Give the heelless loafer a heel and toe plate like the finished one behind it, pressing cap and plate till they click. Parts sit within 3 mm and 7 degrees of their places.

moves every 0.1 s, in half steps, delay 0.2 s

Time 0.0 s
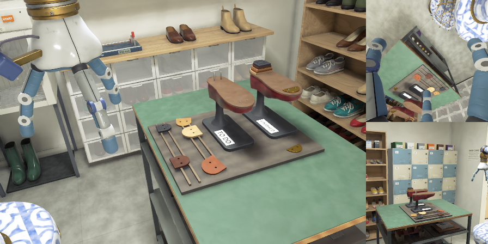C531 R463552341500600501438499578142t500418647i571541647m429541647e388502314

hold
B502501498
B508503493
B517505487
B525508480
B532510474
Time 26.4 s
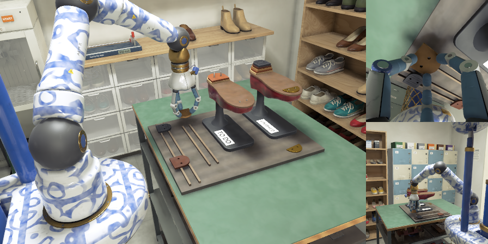C531 R495621482501600501555500416040t500472647i524513647m475514647e438523436

R508448501500426500500
R510448501500426500500e512482479
R510448499500426500500e510484479
R508450499500426500500
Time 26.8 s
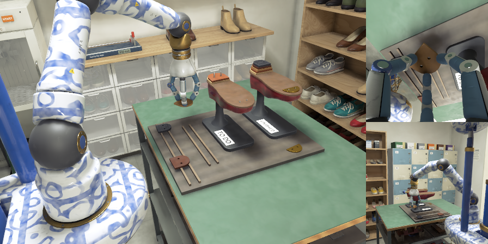C531 R497610482501600501590500457040t500472647i524513647m475514647e441518430

R508448501500426500500
R508448501500426500500
R508448501500426500500
R510450501500426500500
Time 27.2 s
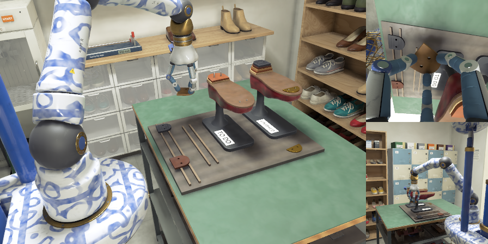C531 R499599482501600501600499509040t500472647i524513647m475514647e444515425

R512450501500426500500
R514456501500428500500
R516458500500428498500
R520462502500426498500
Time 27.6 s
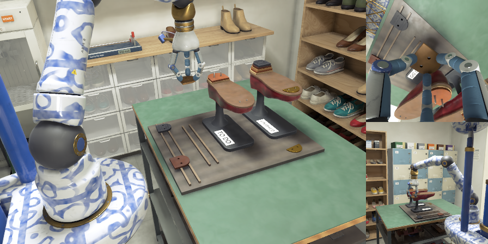C531 R501589482500600502581499559040t500472647i524513647m475514647e447513422

R522466504500426500500
R528474503498426500500
R533478505500426500500e523514510
R535482505500426500500
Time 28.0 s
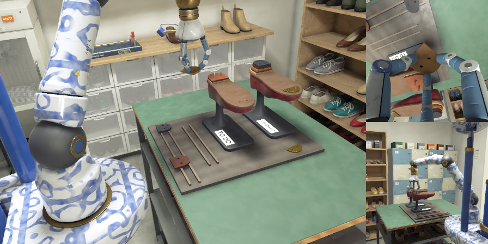C531 R506582483501600501540499592040t500472647i524513647m475514647e452514421

R539486504500426500500
R543492506500426500500
R547496505500428498500
R543498506500436498500
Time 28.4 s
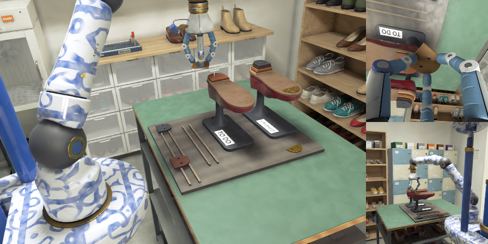C531 R514579484500600501487499599040t500472647i524513647m475514647e459518424

R535500505500448500500
R520500502502470500500
hold
hold
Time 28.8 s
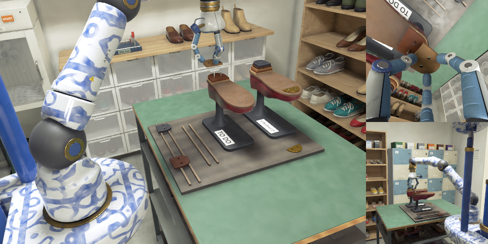C531 R521579485500600501452499588040t500472647i524513647m475514647e466523425

hold
R506504483
R511508467
R512510461
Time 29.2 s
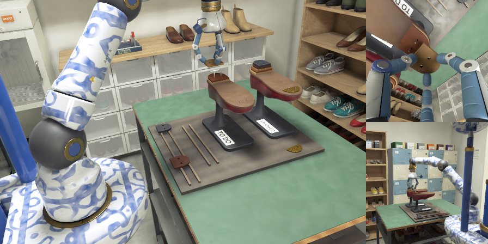C531 R522579484501600502452499588040t500472647i524513647m475514647e465522424

R511514467
R508518479498500500500
R503522492
R500524500
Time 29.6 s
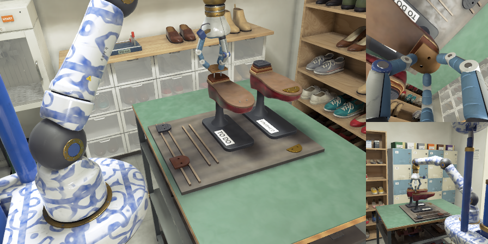C531 R524582477501600502452499588040t500472647i524513647m475514647e465519421

R500526500
R500516500
R500506500
hold
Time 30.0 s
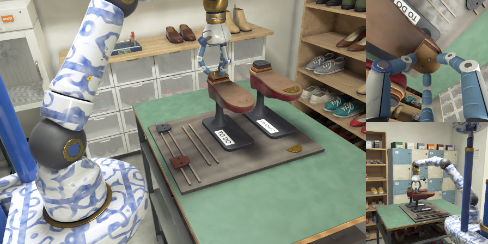C531 R524587477500600501452499588040t500472647i524513647m475514647e465519421

hold
Rt500508497i489494495m511494495
R500498500t500501499i497499498m503498498
Rt500492499i506504499m494503499
Rt500489500i509507500m490505500
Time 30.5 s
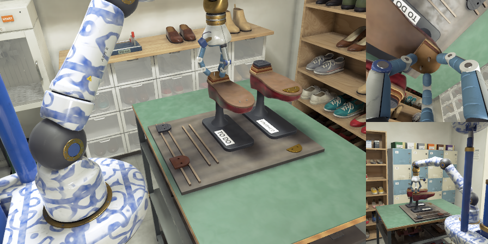C531 R524587477501600501452499588040t500472647i525513647m476514647e465519421

Rt500489500i510507500m490506500
Rt500495500i506504500
hold
hold
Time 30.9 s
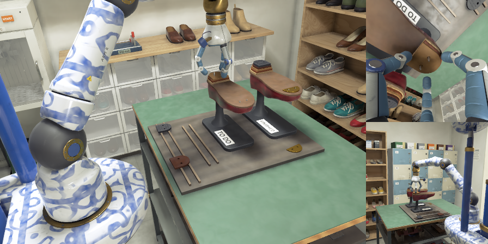C531 R524587477501600501452499588062t500460646i533520647m466519646e465519421

R500498500
R500496500
R500488498m501500500
R500472498
R486456481500514500500
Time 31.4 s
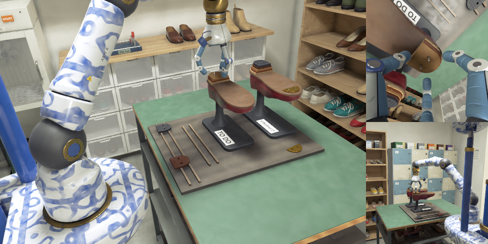C531 R524586477501600501452499588063t500460646i534520646m465520646e465519421

R464446447500540500500
R443450417500558500500
R436464402500564500500
R436494402498566502500
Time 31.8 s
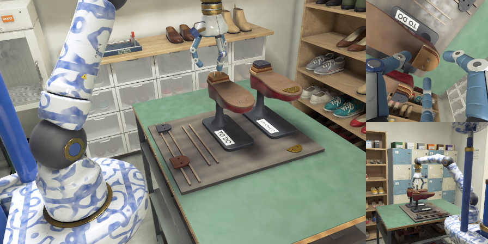C531 R517577468501600502474499597063t500460646i534520646m466520646e457511412

R438528406498570502500
R448560419498570502500
R459588436498568502500
R469606451498564502500
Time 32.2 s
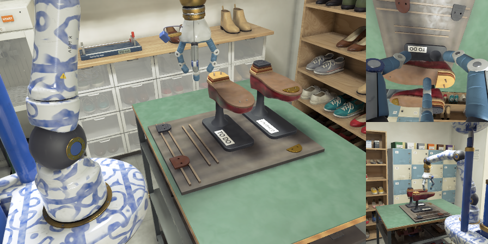C531 R505581449501600502523498597063t500460646i534520646m466520646e445502396

R473612456498564502500
R473610450498564500500
R470606445498564500500
R470598439500560500500
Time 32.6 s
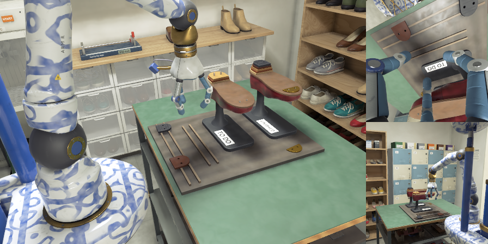C531 R498604439500600501564499576063t500460646i534520646m466520646e444501394

R473584434500556500500
R478564440500546500500
R483546453500534500500e501502508
R489526471498520500500
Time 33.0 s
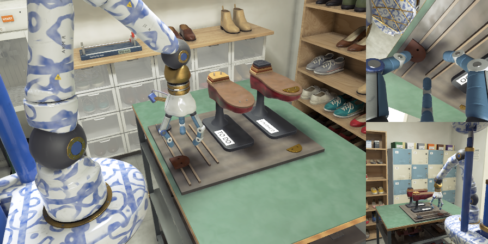C531 R492622426500600501589500545063t500460646i534520646m466520646e445501395

R495510490498508500500
hold
hold
R500498500
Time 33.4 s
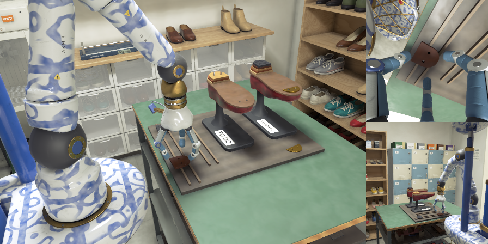C531 R491626422500600500593500536063t500460646i534520646m466520646e445502396

hold
R500502500t500502500i498498500m502498500
R500512500502500500500t500504500i496497500m504497500
R498522500502502500500t500504500
R498526500502502500500t500504500i496498500m504498500
R498524500t500504500i496498500m504498500
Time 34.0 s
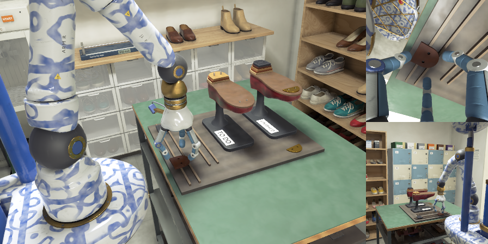C531 R491627422500600501593500536057t500463646i532518646m468518646e446502397

R500514498t500504500i496498500m504498500
Rt500504500i496498500m504498500
R500500500t500504500i496498500m504498500
Rt500504500i496498500m504498500
